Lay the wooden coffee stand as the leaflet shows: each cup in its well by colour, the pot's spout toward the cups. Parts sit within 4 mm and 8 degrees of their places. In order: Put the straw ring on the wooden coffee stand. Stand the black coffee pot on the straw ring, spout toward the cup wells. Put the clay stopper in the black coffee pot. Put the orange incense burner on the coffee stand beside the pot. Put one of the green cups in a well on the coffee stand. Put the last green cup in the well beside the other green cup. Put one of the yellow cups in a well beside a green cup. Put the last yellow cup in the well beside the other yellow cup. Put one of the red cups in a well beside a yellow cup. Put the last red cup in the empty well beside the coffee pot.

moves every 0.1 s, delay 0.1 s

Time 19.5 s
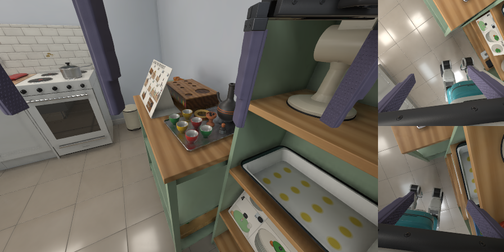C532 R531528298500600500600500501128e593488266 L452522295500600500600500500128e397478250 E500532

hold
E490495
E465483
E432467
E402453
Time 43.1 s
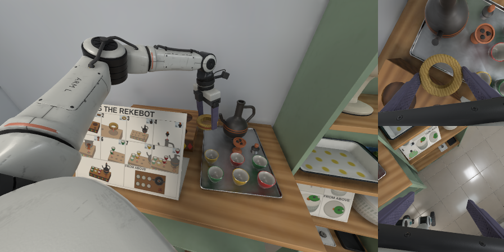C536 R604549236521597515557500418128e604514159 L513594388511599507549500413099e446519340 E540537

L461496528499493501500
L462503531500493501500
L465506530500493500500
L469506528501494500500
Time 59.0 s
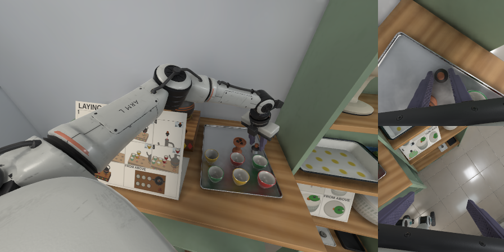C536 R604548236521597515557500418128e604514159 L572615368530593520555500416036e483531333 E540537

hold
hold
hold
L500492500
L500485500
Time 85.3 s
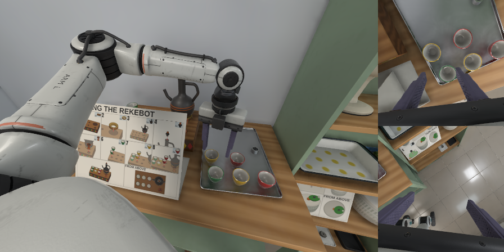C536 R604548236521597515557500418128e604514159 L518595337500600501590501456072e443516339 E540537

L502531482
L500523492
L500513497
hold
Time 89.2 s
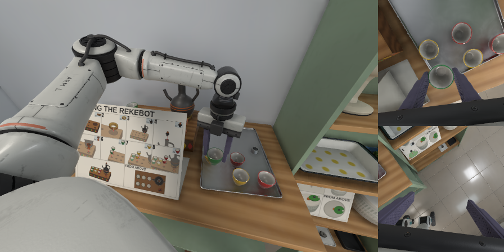C536 R604548236521597515557500418128e604514159 L517594338500600500589499454057e442518340 E540537

L481468538501501500500e485492496
L477472539e485493496
L471476537e483498497
L465480535500501501500e481501497
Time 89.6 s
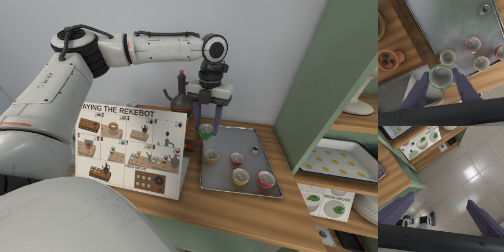C536 R604548236521597515557500418128e604514159 L508580355501600500588499453057e434515338 E540537

L460485533e477503496
L457490529e474505495
L454494526501501501500e472508494
L452496524e472509493
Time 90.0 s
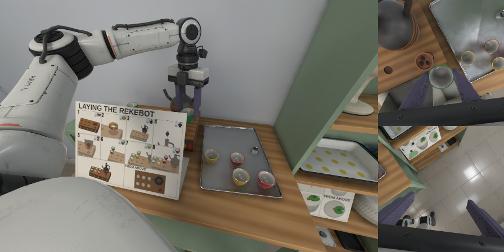C536 R604548236521597515557500418128e604514159 L491572369501600499588499452057e424516336 E540537

L451499522e473509492
L451501522e476510492
L451504521500501500500e477512492
L450505520e479511492
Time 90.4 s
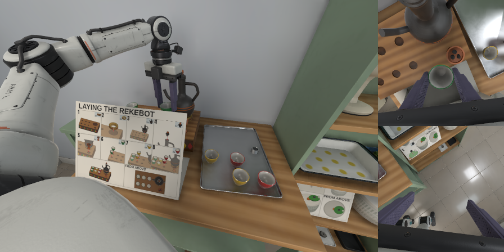C536 R604548236521597515557500418128e604514159 L469572379500600500588500452057e412521333 E540537

L450506519501501501500
L450507518
L450507518
L450508517500501501500
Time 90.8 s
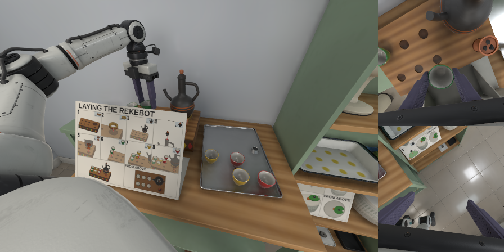C536 R604548236521597515558500418128e604514159 L446574388501600500587500450057e403526329 E540537

L450509517
L451511517
L455516515
L460520514
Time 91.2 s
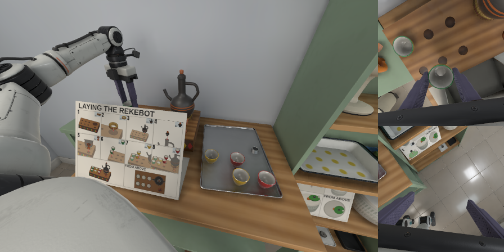C536 R604548236521597515558500418128e604514159 L424579395501600500586499449057e399530327 E540537

L472520510
L485518505
L495511502
hold
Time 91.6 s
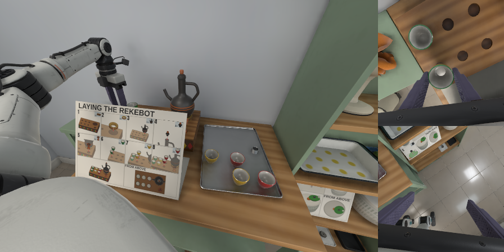C536 R604548236521597515557500418128e604514159 L411587399500600500586500449057e398533326 E540537

hold
L500500500
L500501500
L500507500
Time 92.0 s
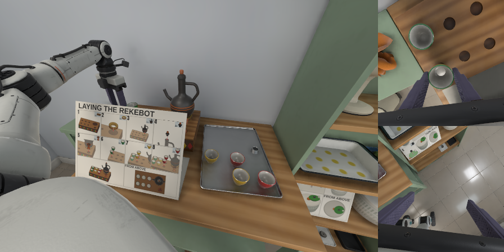C536 R604548236521597515557500418128e604514159 L411588399500600500586500449057e397533326 E540537

L500512500
L500513500
L500512500
L500509500
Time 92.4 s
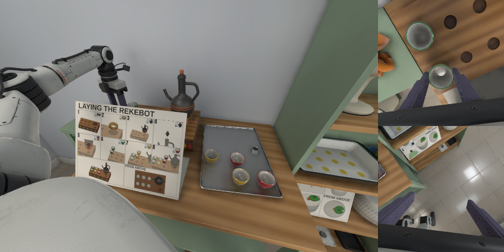C536 R604548236521597515557500418128e604514159 L411593399500600500586500449057e397534326 E540537

L500506500500501500512
hold
hold
hold
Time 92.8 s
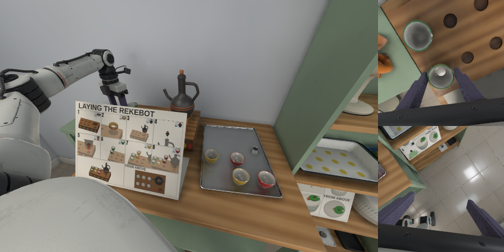C536 R604548236521597515557500418128e604514159 L411596399500600500586500449069e397535326 E540537

hold
hold
L500493500e501495500
L501485500e501493499
L505481499
